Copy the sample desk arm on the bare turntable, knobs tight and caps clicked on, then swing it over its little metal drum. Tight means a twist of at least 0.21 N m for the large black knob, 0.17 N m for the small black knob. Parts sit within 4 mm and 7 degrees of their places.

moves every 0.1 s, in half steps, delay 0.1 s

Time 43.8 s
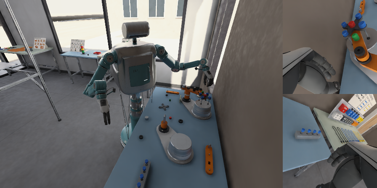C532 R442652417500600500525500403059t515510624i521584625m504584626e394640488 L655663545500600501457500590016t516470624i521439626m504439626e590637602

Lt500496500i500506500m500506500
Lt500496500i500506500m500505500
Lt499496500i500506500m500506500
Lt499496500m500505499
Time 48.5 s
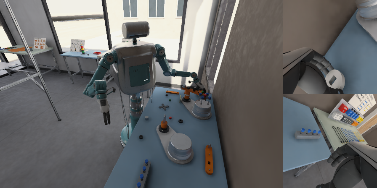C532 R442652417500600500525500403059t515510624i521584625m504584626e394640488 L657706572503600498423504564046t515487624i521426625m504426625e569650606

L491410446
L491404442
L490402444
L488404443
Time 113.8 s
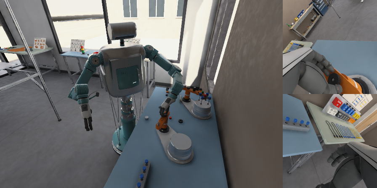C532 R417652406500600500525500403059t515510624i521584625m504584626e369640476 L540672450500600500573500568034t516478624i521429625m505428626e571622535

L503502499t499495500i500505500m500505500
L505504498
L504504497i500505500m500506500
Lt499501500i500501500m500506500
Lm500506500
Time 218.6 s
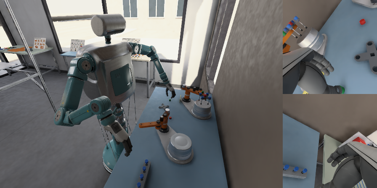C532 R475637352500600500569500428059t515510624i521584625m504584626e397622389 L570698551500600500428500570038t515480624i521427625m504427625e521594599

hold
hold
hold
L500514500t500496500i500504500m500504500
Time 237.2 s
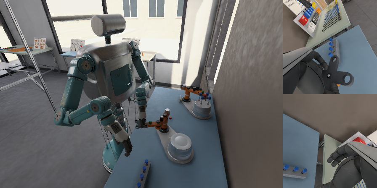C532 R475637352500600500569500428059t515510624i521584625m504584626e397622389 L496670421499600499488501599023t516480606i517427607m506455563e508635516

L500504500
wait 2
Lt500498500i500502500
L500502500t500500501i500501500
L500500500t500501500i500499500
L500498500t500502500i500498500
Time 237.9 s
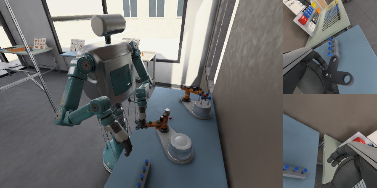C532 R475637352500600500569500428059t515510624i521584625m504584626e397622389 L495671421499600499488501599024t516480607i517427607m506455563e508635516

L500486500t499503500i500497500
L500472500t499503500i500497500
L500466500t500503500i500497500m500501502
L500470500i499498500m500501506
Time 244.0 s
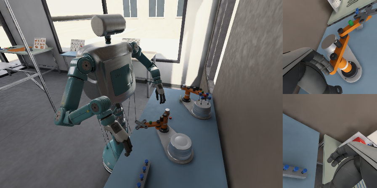C532 R475637352500600500569500428059t515510624i521584625m504584626e397622389 L535662479499600499458500591040t515481624i521425625m504425625e522624573

L563584515502492499500
L557590512501492497500
L554590509499494498500
L553590510499494498500
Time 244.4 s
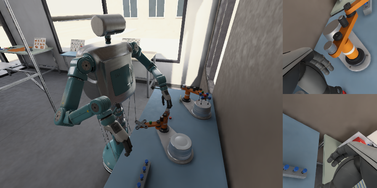C532 R475637352500600500569500428059t515510624i521584625m504584626e397622389 L548680482500600500452500588042t515482624i521425625m504424625e520625574

L552586508499494498500
L536576507500494500500
L522558504
L511532502
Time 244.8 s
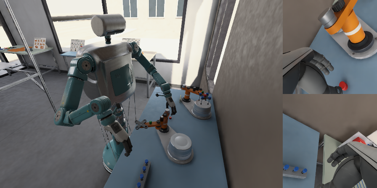C532 R475637352500600500569500428059t515510624i521584625m504584626e397622389 L558698484499600499449500586042t515482624i521425625m504424625e520628569

hold
hold
hold
L499512498t500495500i500505500m500505500
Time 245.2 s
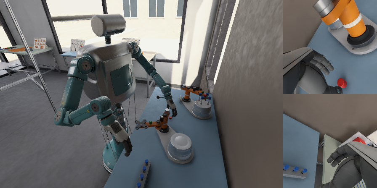C532 R475637352500600500569500428059t515510624i521584625m504584626e397622389 L560702484500600499448500586042t515482624i521425625m504424625e519629567

L499526498502500499500
L499534498i500505500m500505500
L501534497t500497500i500505500m500505500
L502528499t500497500i500505500m500505500
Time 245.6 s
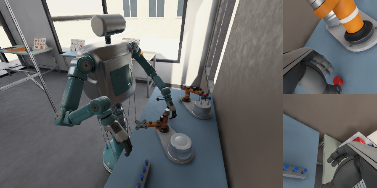C532 R475637352500600500569500428059t515510624i521584625m504584626e397622389 L560707484500600500448500586032t515477624i521430625m504430625e518630565

L500520500i500505500m500505500
Lt500497500i500505500m500505500
Lt500497500i500505500m500505500
L500500500t499496500i500505500m500505500
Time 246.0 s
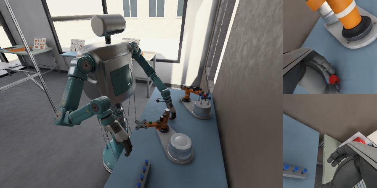C532 R475637352500600500569500428059t515510624i521584625m504584626e397622389 L560711484500600500448500586023t516474624i521436625m504436625e518632563

Lt499496500i500505500m500505500
Lt500496500i500505500m500505500
Lt500499500i500501500m500501500
Lt501491498i500505498m500502499
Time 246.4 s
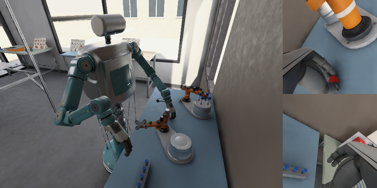C532 R475637352500600500569500428059t515510624i521584625m504584626e397622389 L560711484500600500448500586017t515472625i521440626m504440626e518632563

Lt502483495i499510496m500504497
L500496500t502477492i499513494m500507496
L494474499500502500500t501485496i499509497m500505498
L486448497t501487496
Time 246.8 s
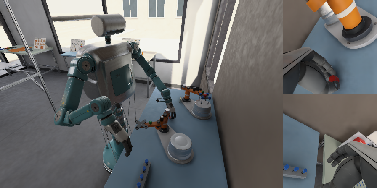C532 R475637352500600500569500428059t515510624i521584625m504584626e397622389 L560710484500600500448500586013t515469624i521442625m504440625e518632563

L467426494500506500500
L452412489500510500500t501485495
L444406489500510500500t502483495i499511496m501506497
L445404487500510500500t502482494i499512495m501508496
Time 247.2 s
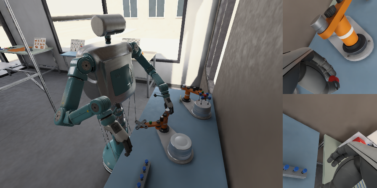C532 R475637352500600500569500428059t515510624i521584625m504584626e397622389 L553696482501600500452500588013t515469624i521442625m504440625e518629569

L445404487501510502500t502481493
L443404488501510502500e520480511
L441406484500512500500t501481493
L437410482500514500500
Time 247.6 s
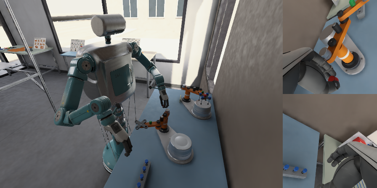C532 R475637352500600500569500428059t515510624i521584625m504584626e397622389 L540673480501600500459500591011t516468623i521444624m504440625e520625574

L430418475501516502500
L421432466501516502500
L414460452501518502500
L411484440501522502500
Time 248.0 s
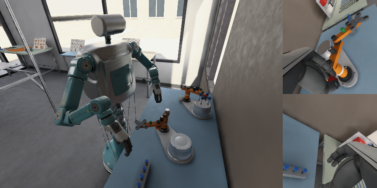C532 R475637352500600500569500428059t515510624i521584625m504584626e397622389 L525657474501600500470500595011t516468623i521444624m504439625e523625569

L414496428500524500500t499486495i500507497
L423500419498524501500t499488497i500506498m501508497
L433500412498524501500t499489497i500505498m501507497
L443500406500524500500t499487496
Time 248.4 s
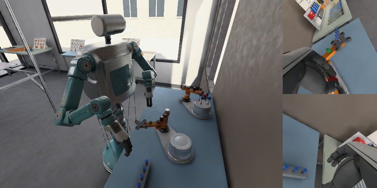C532 R475637352500600500569500428059t515510624i521584625m504584626e397622389 L507656458501600500486500599012t515469624i521444624m504439625e520633551

L453500399500522500500t500484495i499506498m500508497
L460500394498520501500t501482494i499508497m500509496
L468498393498520501500t501481494m500510496
L475500396498520501500
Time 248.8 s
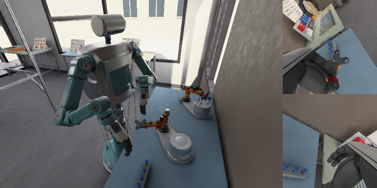C532 R475637352500600500569500428059t515510624i521584625m504584626e397622389 L498657437501600500502500600012t515468624i521444624m504439625e518634528

L483508415498516501500t501482494
L490514439498510501500
L496510469
L500504490497502499500
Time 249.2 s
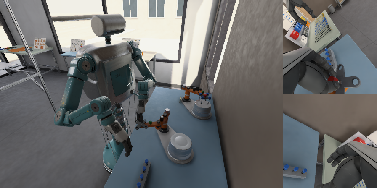C532 R475637352500600500569500428059t515510624i521584625m504584626e397622389 L494658420500600500513499599011t515468624i521444624m503439626e515630512

Lt501485495i500506497
Lt500489497i500504499m501509496
hold
L498506504496498493500
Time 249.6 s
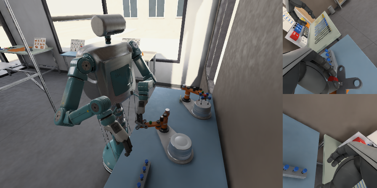C532 R475637352500600500569500428059t515510624i521584625m504584626e397622389 L494658420501600499513500599012t515468624i521443624m504439626e515629511

L495510506490500490500
L493512505492500491500
L497512502
L498516501499500498500
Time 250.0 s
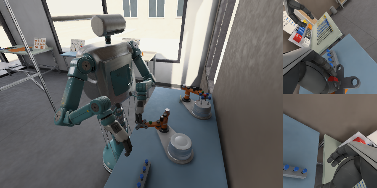C532 R475637352500600500569500428059t515510624i521584625m504584626e397623389 L494660421506600495513505599012t515469624i521444625m504439625e514631514

L499520503
L501520502
L500518500
L501514502t501487496
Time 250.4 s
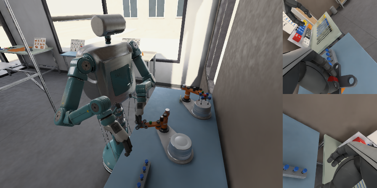C532 R475637352500600500569500428059t515510624i521584625m504584626e397622389 L494664421507600494513505599012t515469624i521444625m504439625e513632515

L501512502t501484495i499506498m501509496
Lt501482494i499507497m501510496
Lt501481494i499508497
Li500507497m500510495
L501502502
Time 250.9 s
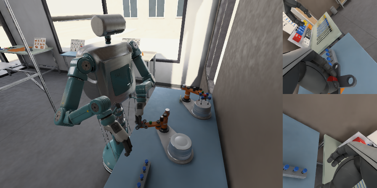C532 R475637352500600500569500428059t515510624i521584625m504584626e397622389 L493664421507600494513505599011t515468624i521445624m504439625e513632515

L501496502
L503494501
Lt501486495i499505498
Lt500488496i499503499m501510496
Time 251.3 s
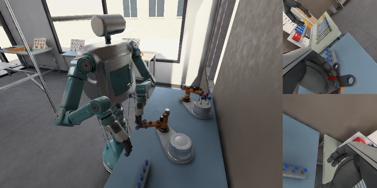C532 R475637352500600500569500428059t515510624i521584625m504584626e397623389 L493663421507600495513505599011t515468624i521444624m503439625e513632515

Lt500486495i499505498m501511496
R503504501500498500500t500503500i500497500m500497500 Lt500488496m501508497
R514522510500490500500t500506500i500495500m500495500 L500500500t500496499i500502499m500503499
R526546521500480500500i500495500m500495500 Lt500501500i501500500m500500499
R539568529500470500500t500505500i500495500m500495500 L501500502t500501500i500499500m500499500
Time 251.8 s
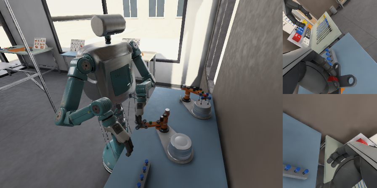C532 R477640353500600500573500432052t515513624i521580625m504580626e397623389 L493664421507600494513505599013t515469624i521443624m503438625e513632515

R549580532500464500500t500504500i500495500m500495500 L501496502t500502500i500498500m500498500
R552588534500460500500t500504500 L505478504t500502500i500498500m500498500
R552588534500460500500 L511460509500496500500t500505500i500492500m500495499
R552588537500460500500t501511498i500493499m501496499 L532466534500486500500t500505500i500489500m500494499
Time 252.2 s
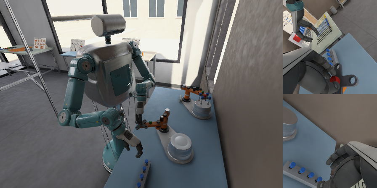C532 R487657360499600500588500453042t515518624i521575625m504575626e399627393 L494660421507600494513505599018t515471624i521440625m503435625e514632515

R552588537501460497500t500501500i500499500m500499500 L554482558501476502500i500491500m501495500
R552588537501460497500i500501500 L568494572501472502500t500503500
R550584534499462498500 L575496575501470502500i500499501
R540574526500470500500m500501500 L575496575501468502500
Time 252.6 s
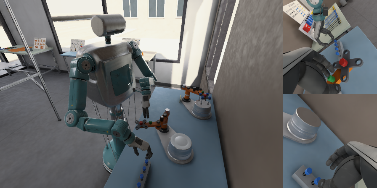C532 R498676368500600500598500481038t515521624i521573625m504574625e406630395 L506657433507600495496505600030t515476624i522431625m504430625e518633524

R526558516500480500500 L575496575502468503500e521496573
R510532508 L573496576501470502500e521490573
L573496576501470502500
R500500500 L573496576501468502500
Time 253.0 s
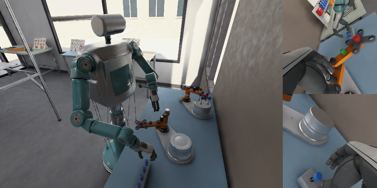C532 R503686371500600500600500493040t515520624i521574625m504574625e413631397 L522656450506600497473504596031t515476624i522430626m504430625e522632540

L575496575501468502500
L575498575501470502500
L575496575501470502500
L575496575501468502500
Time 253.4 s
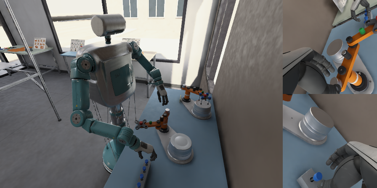C532 R503686371500600500600500493040t515520624i521574625m504574625e413631397 L538655466504600499452503588031t515476624i522430626m504430625e524630556

L573496576501468502500
L573496576501470502500
L576496576501470502500
L576496576501470502500
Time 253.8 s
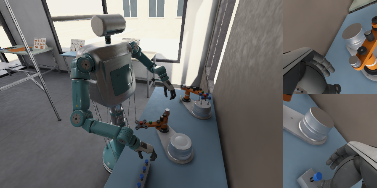C532 R503686371500600500600500493040t515520624i521574625m504574625e413631397 L553654482503600500433502575031t515476624i522430626m504430625e524624569

L575496575501468502500
L573496576501468502500
L573496576498468501500
L575496578498470501500
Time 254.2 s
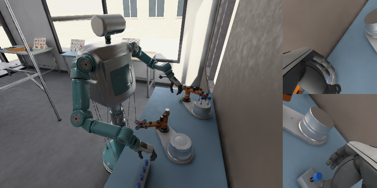C532 R503686371500600500600500493040t515520624i521574625m504574625e413631397 L567653496501600501420501560031t515476624i522430626m504430625e524618579

L572496574500470500500
L562496562501474502500
L546498546501482502500
L527498525500490500500
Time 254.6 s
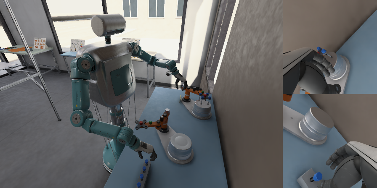C532 R503686371500600500600500493040t515520624i521574625m504574625e413631397 L583652512500600500408500540031t515476624i522430626m504430625e524613585

hold
hold
hold
hold
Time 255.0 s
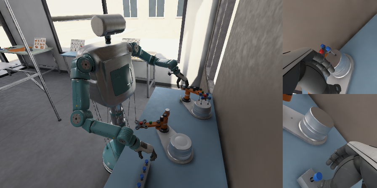C532 R503686371500600500600500493040t515520624i521574625m504574625e413631397 L585652514500600500407500537031t515476624i522430626m504430625e524612585

R500514500500498500500t500503500i500498500m500497500
R501526502t500505500i500496500m500495500
R501534502t500505500m500495500
R501536502t500505500i500496500m500495500
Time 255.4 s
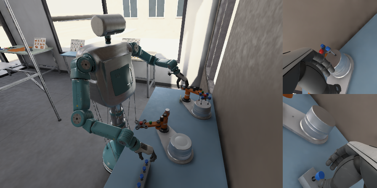C532 R503689371500600500600500494034t515523624i521572625m504571625e413631397 L585652514500600500407500537031t515476624i522430626m504430625e524612585

R500530500t500504500i500496500m500495500
R500520500t500504500i500496500m500495500
R500510500t500504500i500496500m500495500
Rt500504500i500496500m500495500
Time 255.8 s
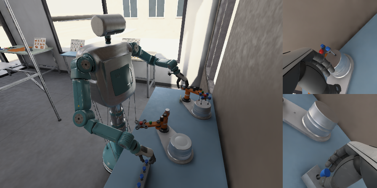C532 R503695371500600500600500494023t515528624i521567625m504565625e415632399 L585652514500600500407500537031t515476624i522430626m504430625e524612585

Rt500504500i500496500m500495500
Rt500504500i500496500m500494500
Rt500504500i500496500m500494500
Rt500499500i500496500m500499500
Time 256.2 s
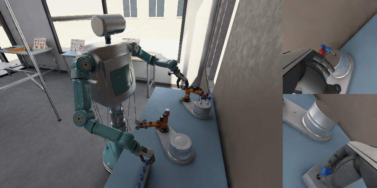C532 R503695371500600500600500494015t515531625i521563625m504559626e415632399 L585652514500600500407500537031t515476624i522430626m504430625e524612585

Rt500501499i500499500m500498499
Rt500507498i500498499m500497498
R500496500t501513496i500496498m500496498
R500474500t501512497
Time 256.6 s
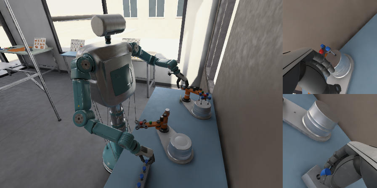C532 R503695371500600500600500494013t516531624i521561625m504558626e415632399 L585652514500600500407500537031t515476624i522430626m504430625e524612585

R500450500t500510498
R498434504500498500500i500495499
R495426511
R492414524502494499500m501495498
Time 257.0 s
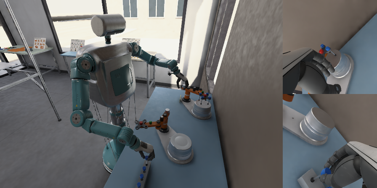C532 R503684371500600500600500494012t516533624i521562625m503558626e412631397 L585652514500600500407500537031t515476624i522430626m504430625e524612585

R489404537502490499500t500511497i499493498
R484402547500486500500t500512496i499492497
R482404551501482502500t500513496m500494498
R481406557501480502500
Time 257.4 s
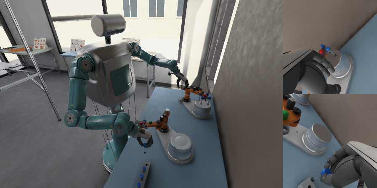C532 R500664380501600499600499502012t516533624i521561625m504558626e407628393 L585652514500600500407500537031t515476624i522430626m504430625e524612585

R481408561502480499500e494486485
R476418572502478499500 Le502494503
R473432581503476501500
R470456591501472502500
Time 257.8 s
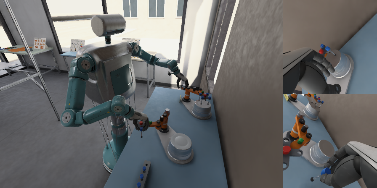C532 R495646393501600500599499517011t516533624i521561625m503558626e405625390 L585652514500600500407500537031t515476624i522430626m504430625e524612586

R468482595501470502500
R475512577503476501500
R483530553503484501500
R492524524t500511497i500494498m501495498
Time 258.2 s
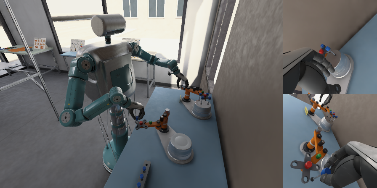C532 R489644411501600500594499535011t516533624i521561625m503558626e403625390 L585652514500600500407500537031t515476624i522430626m504430625e524611586

R498510508500496500500t500509497i500495498m501496498
hold
R500500500
R499500498i499495499
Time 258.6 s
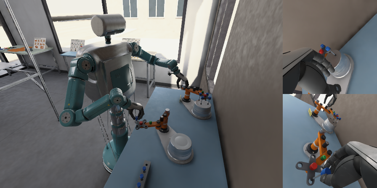C532 R489646413501600500593499537012t516533624i521561625m504558626e402626392 L585652514500600500407500537031t515476624i522430626m504430625e524611586

R499510498499500498500
R499522498498500497500
R499530498
R499534498
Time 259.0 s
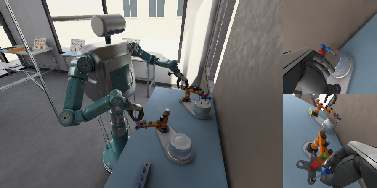C532 R489649412502600499593498537012t516533624i521561625m504558626e400626392 L585652514500600500407500537031t515476624i522430626m504430625e524611586

R500544500
R501552502
R500550500
R500540500
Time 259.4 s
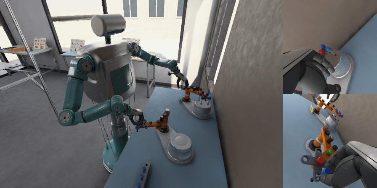C532 R489659413502600500593498537012t516533624i521561625m504558626e398628395 L585652514500600500407500537031t515476624i522430626m504430625e524611586

R500530500
R500522500
R500514500
hold
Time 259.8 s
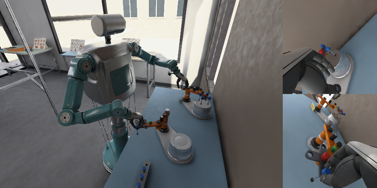C532 R489664412502600499593498537012t516533624i521561625m504558626e396629397 L585652514500600500407500537031t515476624i522430626m504430625e524611586

R500502500498500501500
Rt500511497i500494498
Rt500513496i500493498m500495498
Rt500510497i500494498m500496498
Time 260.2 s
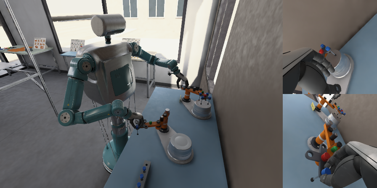C532 R489665412502600499593498537012t516533624i521561625m504558625e396629397 L585652514500600500407500537031t515476624i522430626m504430625e524611586

Rt500503499i500498499m500499499
R498500501t500499500i500501500m500501500
Rt500499500i499502500m500502500
R500498500t500498500i499502500m500502500
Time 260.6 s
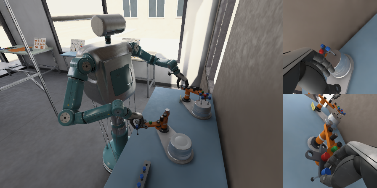C532 R489665412502600499593499537014t515531624i521562625m504559625e396629397 L585652514500600500407500537031t515476624i522430626m504430625e524611586

R500486500t500498500i500503500m500503500e504502502
R502474499t500494500i500507500m500508500
R500470500m500509500
R499472498i500503501
